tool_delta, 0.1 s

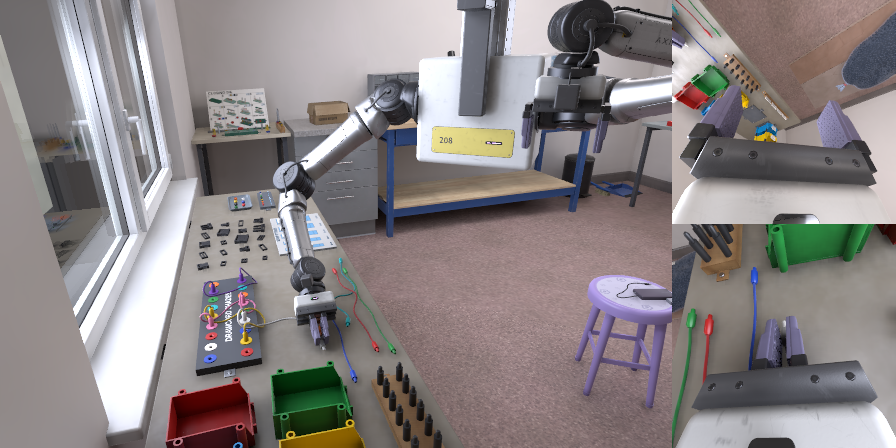R -58 607 814, 21 46 -87, -97 0 -23, 10. L 368 152 706, 0 100 0, 87 0 -49, 94. Base. Camera 634, -1 37 93, 100 4 0

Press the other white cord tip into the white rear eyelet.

R531510482505498495490 L499499500500500500500 B500500500
